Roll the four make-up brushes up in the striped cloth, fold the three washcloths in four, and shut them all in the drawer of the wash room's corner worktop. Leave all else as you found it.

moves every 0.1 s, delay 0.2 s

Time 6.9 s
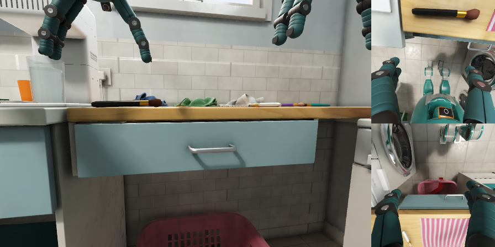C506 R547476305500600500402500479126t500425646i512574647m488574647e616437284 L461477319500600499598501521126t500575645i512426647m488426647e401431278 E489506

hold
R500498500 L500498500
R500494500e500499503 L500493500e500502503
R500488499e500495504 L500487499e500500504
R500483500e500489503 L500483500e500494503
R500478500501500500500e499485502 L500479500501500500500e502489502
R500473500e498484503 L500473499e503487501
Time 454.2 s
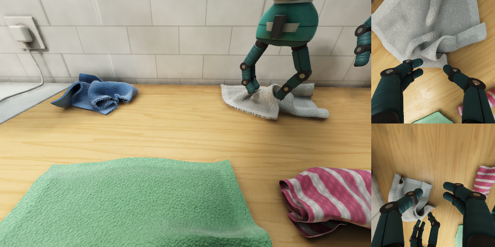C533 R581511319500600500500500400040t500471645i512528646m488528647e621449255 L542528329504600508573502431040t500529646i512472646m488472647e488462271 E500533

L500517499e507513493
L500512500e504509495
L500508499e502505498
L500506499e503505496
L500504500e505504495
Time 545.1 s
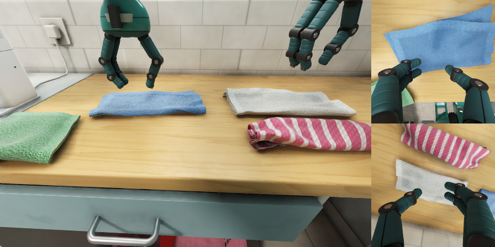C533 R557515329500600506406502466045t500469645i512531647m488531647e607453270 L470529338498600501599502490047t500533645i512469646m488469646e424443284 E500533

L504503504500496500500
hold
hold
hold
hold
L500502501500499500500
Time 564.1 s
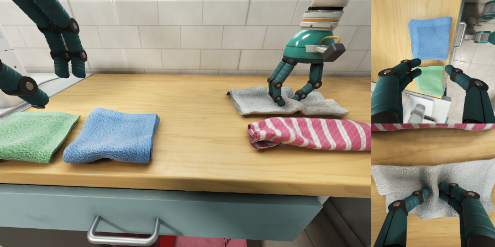C533 R560540340498600500400498502018t500483646i512519647m488519647e599467277 L457514298500598520499520402047t500533645i512468647m488469647e393427263 E500533

Rt500504500i500495500m500493500 L499499501
Rt500501499i500494499m500493499
Ri500494500m500493499
Rt500501499i500494500m500498499
Ri500494500
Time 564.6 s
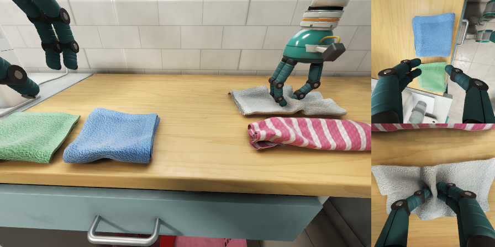C533 R560540340498600500400498502011t500486647i512514647m488515648e599467277 L455513299500598521500521402047t500533645i512468647m488469647e391427261 E500533

Ri500493499
Rt500504499i500496499m500496499
Rt500509497i500493497m500492498
Rt500514494i500490495m500489496
Rt500515493i500489495m500488495
hold
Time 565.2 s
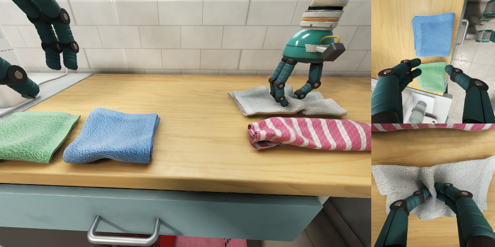C533 R560540340498600500400498502009t500485646i512510647m488513647e599467277 L455513299500598521500521402047t500533645i512468647m488469647e391427261 E500533

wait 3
R500501500
R500500500
R500496500
R500492500
R500488500
R500485500
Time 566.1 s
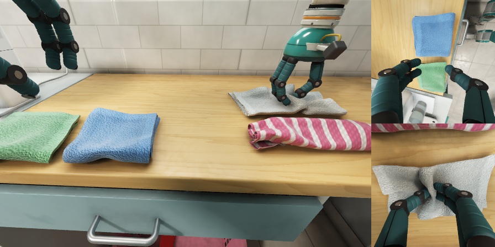C533 R560539340498600500400498502006t500487645i512508646m488511646e599467277 L455512299500598521500521402047t500533645i512468647m488469647e391427261 E500533

R499484500
R499484500e499489499
R499484500
R499483500
R499485499500499500500
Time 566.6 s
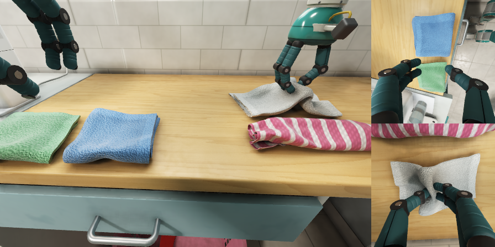C533 R560531340498600501400498502005t500487645i512508646m488511646e600463276 L455512299500598521500521402047t500533645i512468647m488469647e391427261 E500533

R497483500500497500500
R495483500500496499500
R493483500501494499500
R492483499501493499500
R493483499501493499500
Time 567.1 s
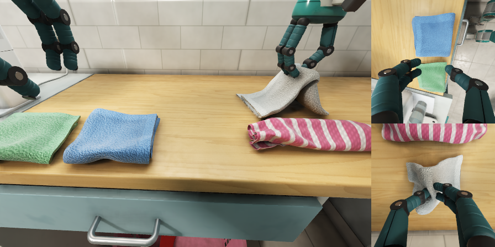C533 R558522340499600501400499498005t500487645i512508646m488511646e599458276 L455513299500598521500521402047t500533645i512468647m488469647e391427261 E500533

R492483500501492500500
R491483500501491500500
R489486499501490499500
R487488499501489499500
R485493498502487499500e494493503
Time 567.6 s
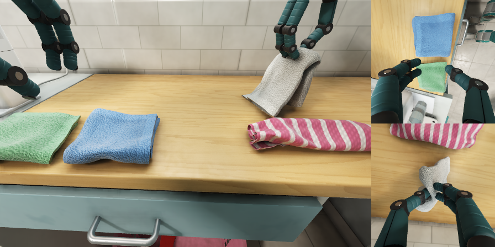C533 R553512339500600503402500482004t500488645i512508646m488509646e597454276 L455513299500598521500521402047t500533645i512468647m488469647e391427261 E500533

R483496498502485498500
R482498498501484498500t500512495
R480499498501483498500
R479500497502483498500
R480500497502483499500
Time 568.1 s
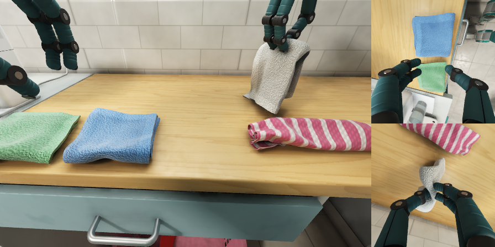C533 R546509338501600505409503459003t500488645i512508646m488509646e593452278 L455513299500598521500521402047t500533645i512468647m488469647e391427261 E500533

R480500497502483499500
R481500498502483498500
R480499498501483498500
R479499497501483498500
R480500497502482498500
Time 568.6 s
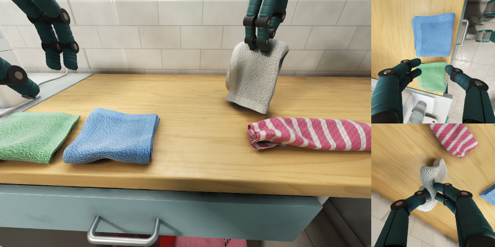C533 R534509337502600510427508432003t500488645i512508646m488509646e588452281 L455513299500598521500521402047t500533645i512468647m488469647e391427261 E500533

R480500497502482498500e489497503
R480500497501483498500e488496503
R480499498501483499500
R480501498501483499500
R481499498502483498500
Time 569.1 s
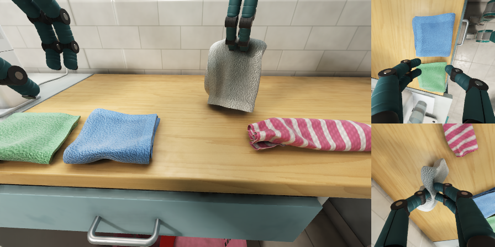C533 R522509335502599513456513411003t500489645i512508646m488509646e582451283 L455513299500598521500521402047t500533645i512468647m488469647e391427261 E500533

R481499497502483498500
R481500497502484498500
R484500498501486499500
R487500499501488499500
R492500499501492499500
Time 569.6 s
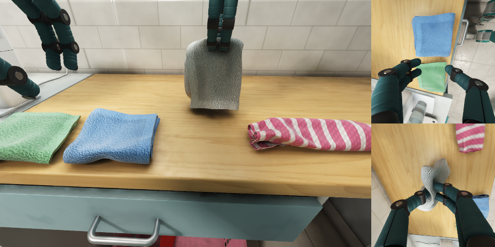C533 R513509334501599516484516403003t500489645i512508646m488508645e576452285 L455513299500598521500521402047t500533645i512468647m488469647e391427261 E500533

R495500499
R498499500500499500500
hold
hold
hold
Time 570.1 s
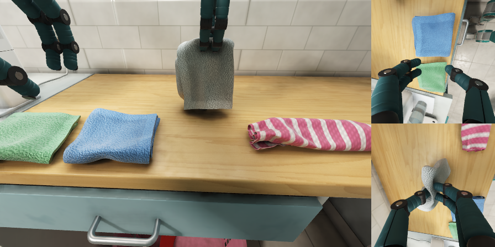C533 R508509334500598517496517402003t500489645i512508646m488508645e573452285 L455513299500598521500521402047t500533645i512468647m488469647e391427261 E500533

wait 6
R500501498
R500501497501500500500
R500502494
R500504491502500500500
R499505489502499500500
R499506488502499500500
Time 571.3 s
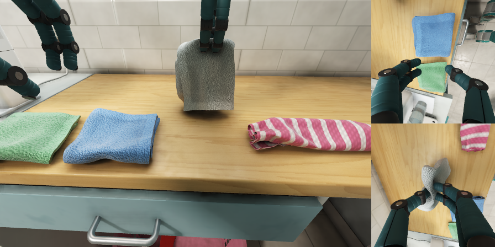C533 R508509332500598518496518402003t500489645i512508646m488508645e574452285 L455513299500598521500521402047t500533645i512468647m488469647e391427261 E500533

R499506488503500500500e506497498
R499507488
R499507487502500500500
R500508487502500500500
R500509487502500500500
